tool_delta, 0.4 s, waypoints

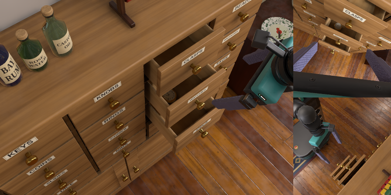R 199 613 363, -29 88 37, 60 -14 79, 128. Camera 1785, -1 89 46, 100 1 0

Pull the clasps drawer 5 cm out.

done
